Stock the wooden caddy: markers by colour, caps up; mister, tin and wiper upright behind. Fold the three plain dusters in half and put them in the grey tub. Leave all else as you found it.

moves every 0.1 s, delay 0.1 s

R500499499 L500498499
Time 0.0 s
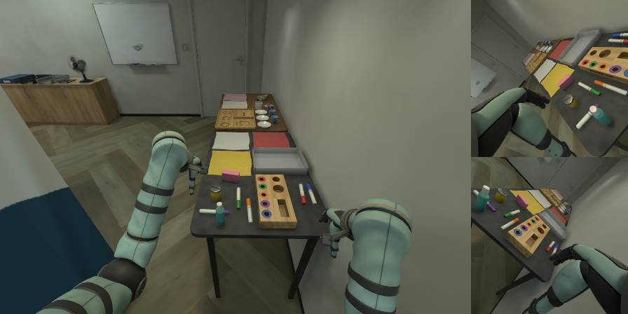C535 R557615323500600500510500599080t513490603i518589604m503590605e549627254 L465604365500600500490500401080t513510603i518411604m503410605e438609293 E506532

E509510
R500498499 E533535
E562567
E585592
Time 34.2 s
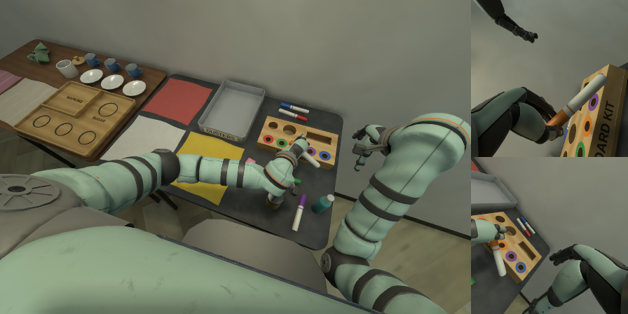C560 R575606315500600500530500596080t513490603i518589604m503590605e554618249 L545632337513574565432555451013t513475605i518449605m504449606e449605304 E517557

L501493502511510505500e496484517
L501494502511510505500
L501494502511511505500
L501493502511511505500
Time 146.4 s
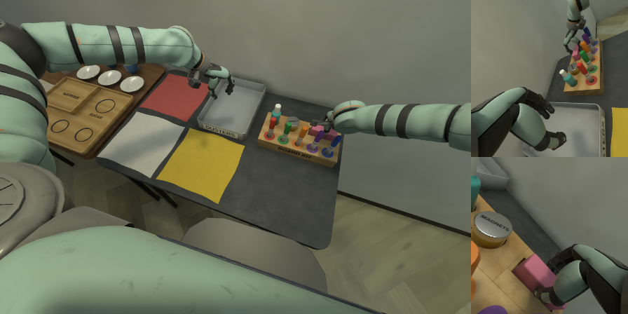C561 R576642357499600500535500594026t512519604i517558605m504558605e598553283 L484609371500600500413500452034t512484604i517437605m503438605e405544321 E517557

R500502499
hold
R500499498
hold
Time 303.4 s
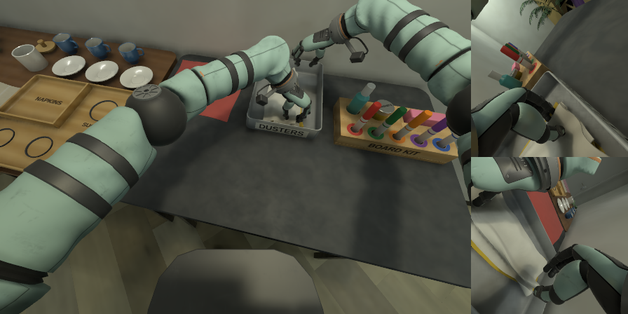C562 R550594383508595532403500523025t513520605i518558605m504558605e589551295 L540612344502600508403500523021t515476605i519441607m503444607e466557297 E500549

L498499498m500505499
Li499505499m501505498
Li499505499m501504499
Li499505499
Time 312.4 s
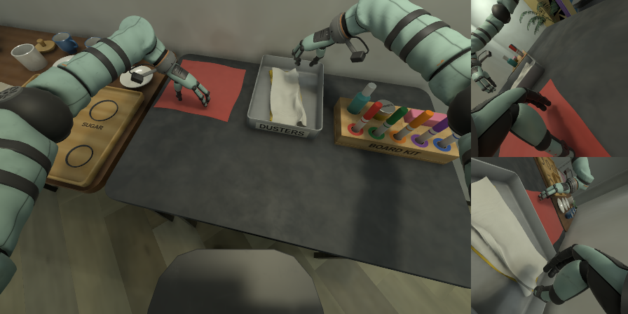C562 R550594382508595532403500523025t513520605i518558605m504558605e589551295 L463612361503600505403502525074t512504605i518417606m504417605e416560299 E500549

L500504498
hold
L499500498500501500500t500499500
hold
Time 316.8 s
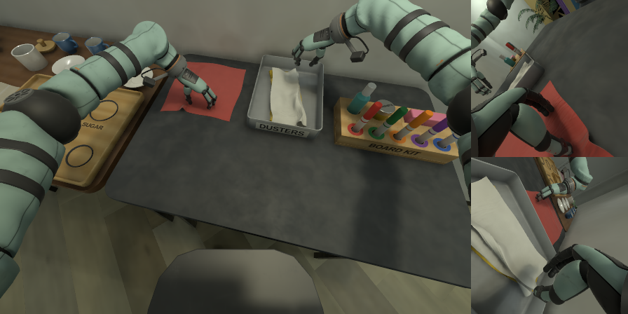C562 R550594383508595532403500523025t513520605i518558605m504558605e589551295 L470614359501600505403500525050t513496605i518435605m504432605e419561299 E500549

Lt500491499i500504499m500505500
L500499498t501491499i500505499m500506500
Lt500494499m500505499
Li500504500m500505500
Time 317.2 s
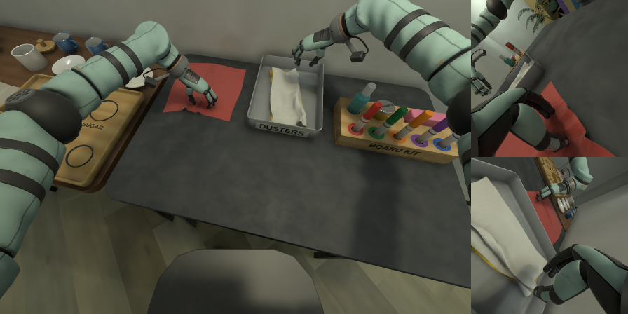C562 R550594383508595532403500523025t513520605i518558605m504558605e589551295 L470614359501600505403500525036t513488605i517440604m504439605e419561299 E500549

Lm500504500
Lt500501500
Lt500501500m500503500
Li500502500
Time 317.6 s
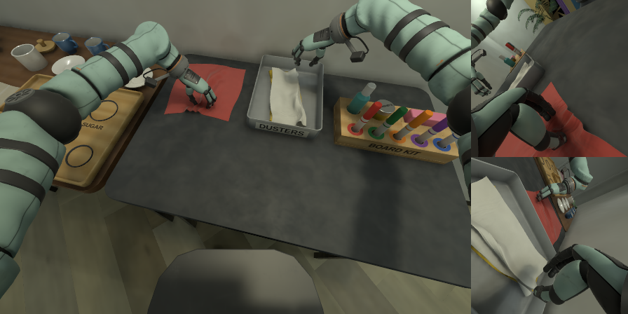C562 R550594383508595532403500523025t513520605i518558605m504558605e589551295 L470614359501600505403500525029t513486604i517443605m504443605e419561299 E500549

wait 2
L500499498500500499500t500498500i500502500m500502500
Lt500493499i500505499m500503499
L500499498t501487498i500509498m500505499
Lt501484497i500510497m500506498
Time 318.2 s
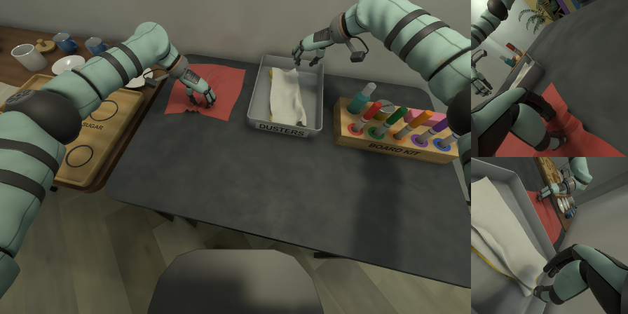C562 R550594383508595532403500523025t513520605i518558605m504558605e589551295 L471614359502600505403501525027t513485604i517445605m504446605e419561299 E500549

L501499498t501487497i500508498m500506499
Lt501490498i500506499m500506499
Li500505500
L500498498t501495499i500505499m500504499
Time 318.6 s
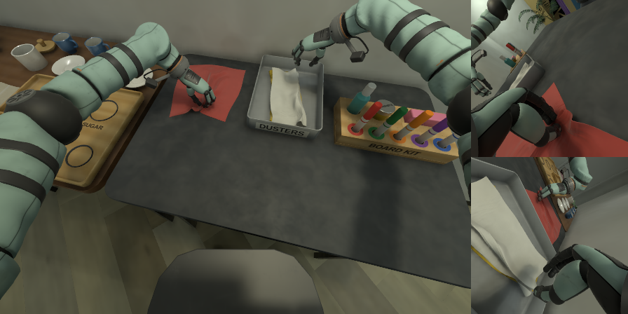C562 R550594382508595531403500523025t513520605i518558605m504558605e589551295 L471614359502600505403501525004t513470602i517455602m504452603e419561299 E500549

Lt501494499i499506499m500505500
Lt501493498
Lt501492498i499507498m500504500
Lt501491498i500508498m500505499
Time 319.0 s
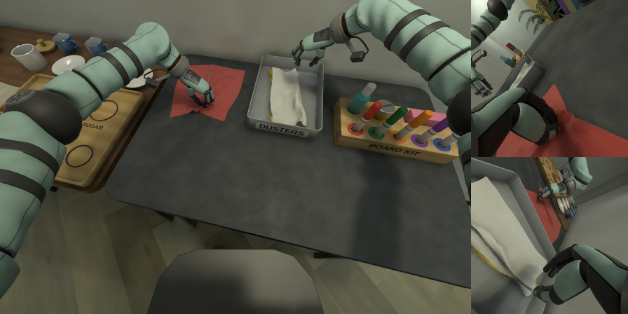C562 R550594383508595532403500523025t513520605i518558605m504558605e589551295 L471614359502600505403501525001t513470602i517457604m504456604e419561299 E500549

Lt501490497
Li500509497m500505498
Lt501488496m500506498
Li499509496
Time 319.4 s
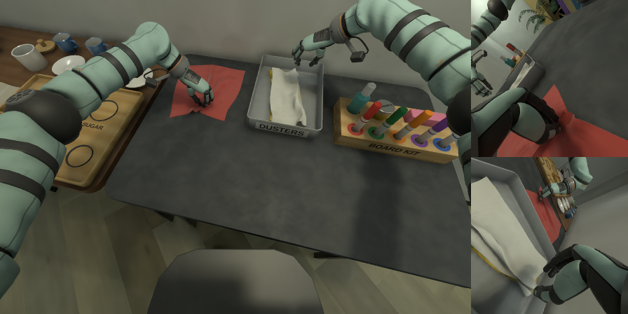C562 R550594383508595532403500523025t513520605i518558605m504558605e589551295 L471614359502600505403501525000t513471603i518458604m503458605e419561299 E500549

Lt501487496
hold
Rt500498500i500502500m500502500 L499500498i499510497m501505498
Rt500492500i500508500m500508500 L498498495
Rt500487500i500513500m500513500 L497496491t501486495i499510496m501506497
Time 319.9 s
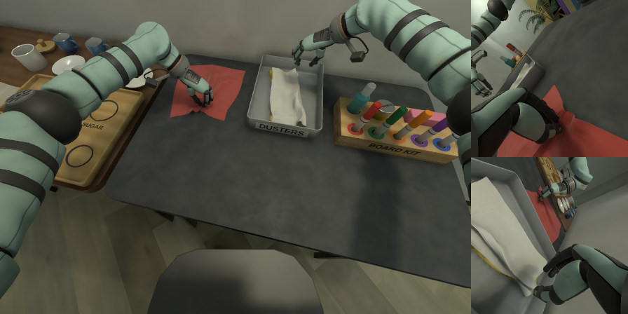C562 R550594383508595532403500523027t513519605i518559605m504559605e589551295 L471614358502600505403501525000t513471604i518459605m503459605e419561299 E500549

Rt500483500i500517500m500517500 L496492487t501484495i498510496m501506498
R498497497t500482500i500518500m500518500 L496490483
R492494496t500481499i500517499m500518500 L495491478i499511495
R484490495t500486498i500512499m500513500 L493493475t502483494e477496491
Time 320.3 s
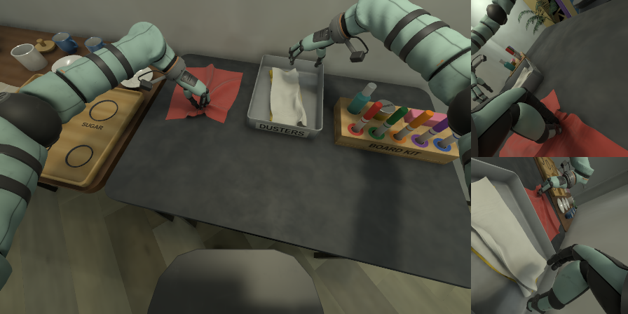C562 R550594382508595531403500523067t513500605i518580606m504579606e589551295 L470611352502600505403501525000t512472604i514460605m505461605e411561297 E500549

R474486492 L491496471
R466486489499500501500 L490498468
R461490486498500501500 L491498468m499506497
R458494485497499501500 L491499468
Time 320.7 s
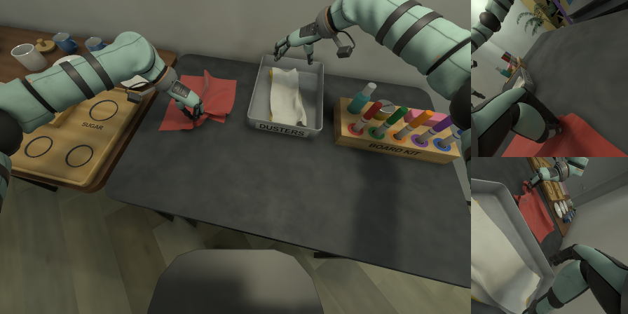C562 R537589379507595531403500523080t513489603i518588605m504589606e588548296 L466610340502600506403500525000t512472604i514459605m505461605e399559291 E500549

R457498483496499501500e483495508 L491499468
R457500482495500501500 L491499468
R457501482495500502500 L491499468
R457500482495500502500 L491499468
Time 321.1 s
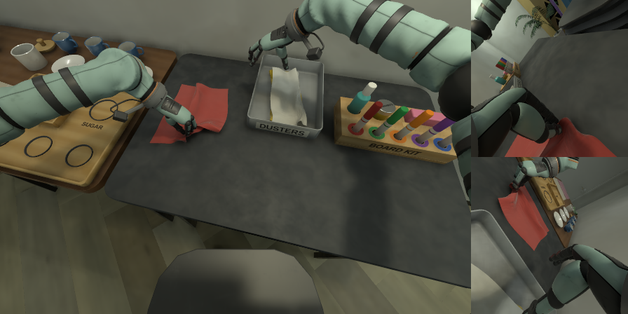C562 R518589372506597524403501523080t513489603i518588605m504589606e583546299 L462610326502600506403501525000t512472604i514459605m503462605e388558283 E500549

R457500482496500501500 L491499470
R458501482496500501500 L492498472
R458501482495500502500 L493499474e489494487
R459501483495500502500 L494499476e490494488
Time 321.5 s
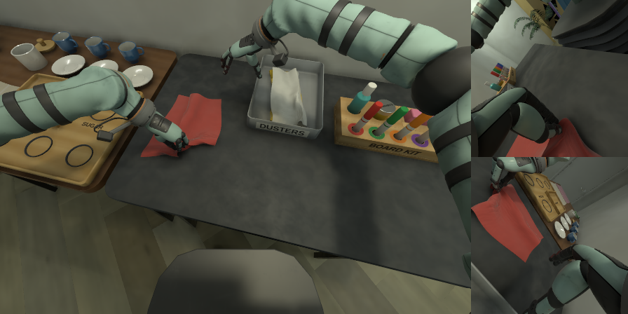C562 R499590364505598517403500523080t513489603i518588605m504589606e573545302 L458610314502600506403501525000t512472604i514459605m503462605e380556275 E500549

R463501484496500501500 L495499478e491496489
R467501486497500501500 L496499481e493497491
R472499488497500501500 L496498484
R477500489498500501500 L497498485
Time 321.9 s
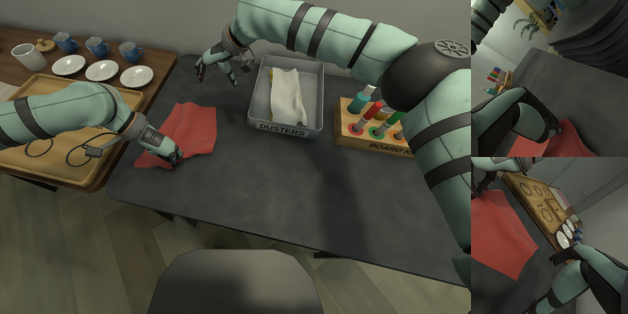C562 R483591358503599511403501523080t513489603i518588605m504589606e562545303 L456610305502600505403501525000t512472604i514459605m503462605e376553270 E500549

R482499491499500501500 L498498488
R488499494499500501500 L498499491
R494499496 L500499494499501500500
hold
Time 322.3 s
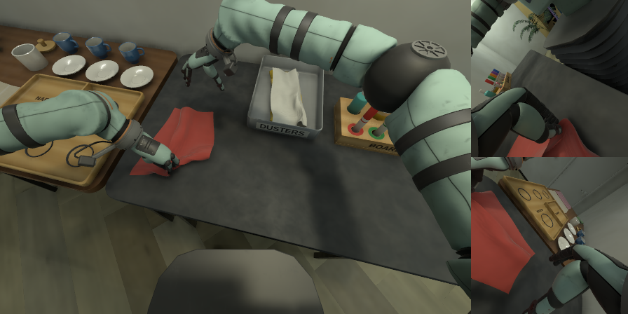C562 R475592355502600509403500523080t513489603i518588605m504589606e556546304 L455610301502600505403501525000t512472604i514459605m503462605e374552266 E500549

hold
hold
hold
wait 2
R503498499 L503499500
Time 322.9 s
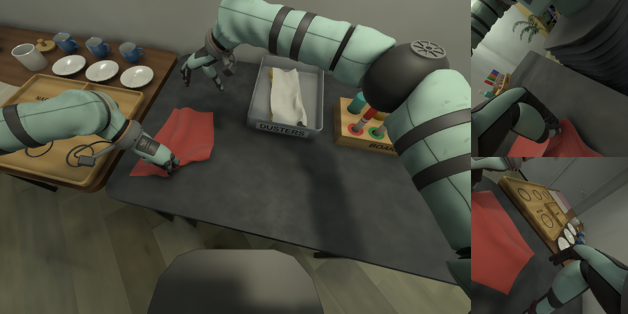C562 R475592355502600509403500523080t513489603i518588605m504589606e556546304 L455610300503600504403501526000t512472604i514459605m503462605e374552266 E500549

hold
hold
hold
hold
R496503497
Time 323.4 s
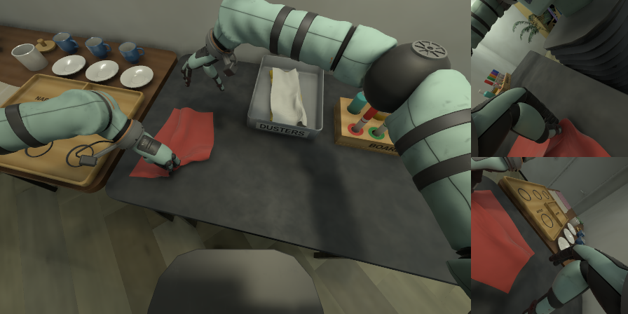C562 R475592355502600509403500523080t513489603i518588605m504589606e556546304 L455610301503600504403501526000t512472604i514459605m503462605e374552267 E500549

R492507495500500501500e492504500
R488511494500500502500e490506500
R485514492500500503500
R482516491500500503500
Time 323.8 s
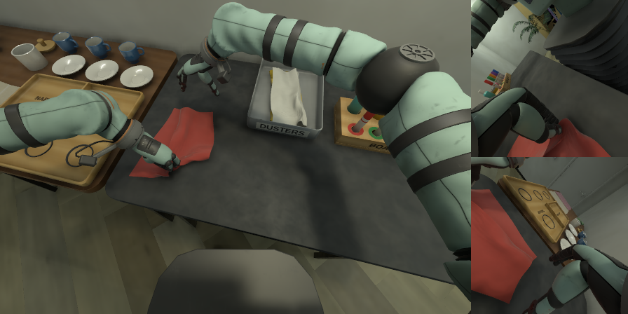C562 R471596353500600508403498523080t513489603i518588605m504589606e554547304 L455610301503600504403501526000t512472604i514459605m503462605e374552267 E500549

R481517491500500503500
R482517491
R484516491500500502500
R488516493501500502500
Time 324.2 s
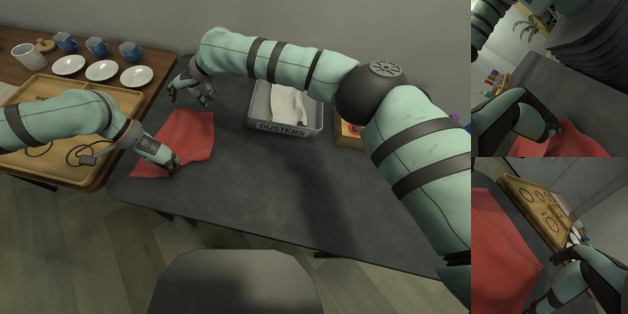C562 R462604350497600508403495523080t513489603i518588605m504589606e548552303 L455610301502600504403501526000t512472604i514459605m503462605e374552267 E500549

R492516494
R496513495500500501500
R498511496
R499509497
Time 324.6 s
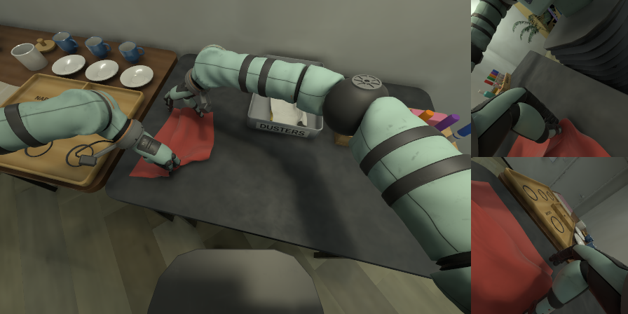C562 R459611348495600508403493523080t513489603i518588605m504589606e544557302 L455610301503600504403501526000t512472604i514459605m503462605e374552267 E500549

R500505497
R503502497
R506500497
R509499495
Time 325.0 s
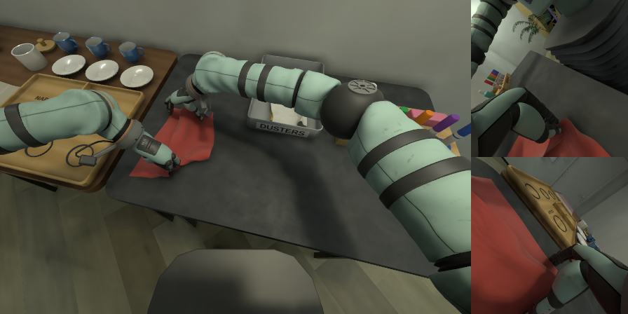C562 R459614348495600508403493523080t512491603i518588605m504589606e544559301 L455610301503600504403501526000t512472604i514459605m503462605e374552267 E500549

R511499494
R513500493
R514500492t502497499e515497502
R514500491
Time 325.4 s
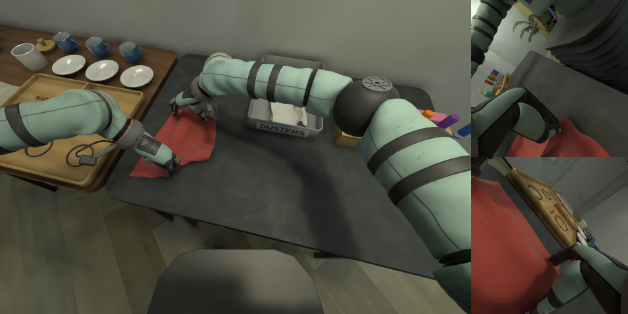C562 R463614345495600508403493523080t511492604i518588605m504589606e550558302 L455610301503600504403501526000t512472604i514459605m503462605e374552267 E500549

R514500490
R514500490t504495499
R513500490
R512499490t503496499
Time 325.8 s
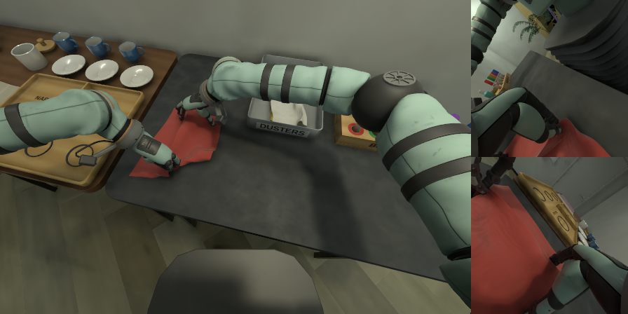C562 R467614342495600509403493523080t512490603i518588605m504589606e557556303 L455610301503600504403501526000t512472604i514459605m503462605e374552267 E500549

R511499490t502497498
R509499491
R507499492
R505499495t503499500
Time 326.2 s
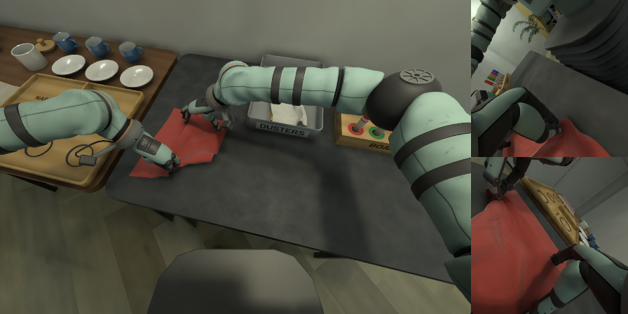C562 R472614338495600508403493523080t514487602i518588605m504589606e562555303 L455610301503600504403501526000t512472604i514459605m503462605e374552267 E500549

hold
Rt504500500
hold
R501498498t500504502i500497501m500498500
R500495498t498510503i500491501m500492500
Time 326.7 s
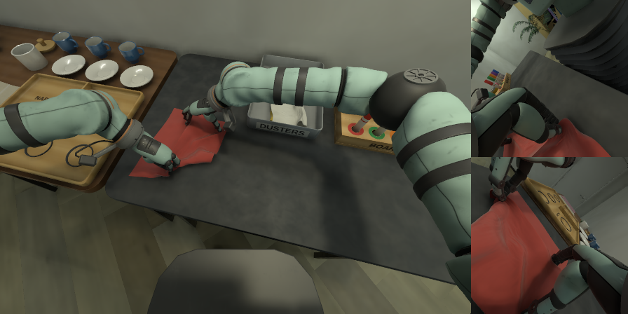C562 R473614338495600508403494522080t515487602i518588605m504589606e563555303 L455610301503600504403501526000t512472604i514459605m503462605e374552267 E500549

R499491500t498513502i500488500m500489499
R497490501500500500500t498514501m500489500
R495490502500500499500t499511500i500496498m500488500
R494492502t499511500i500495499m500488500
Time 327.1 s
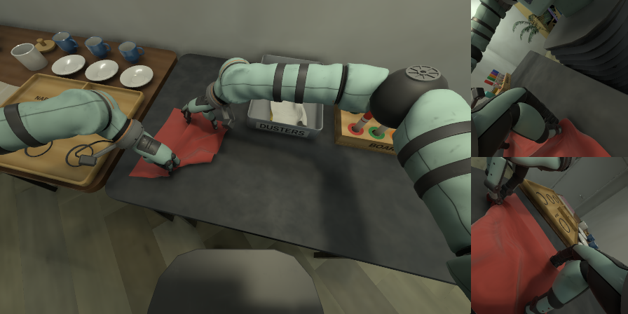C562 R472611338495600508403494523064t513500605i517575606m504579605e563554303 L455610301503600504403501526000t512472604i514459605m503462605e374552267 E500549

R494494502500500499500t500504500m500495500
R495497502500500499500t500504500i500495500m500495500
R495498502500500499500t500503500i500495500
R495499502500500499500
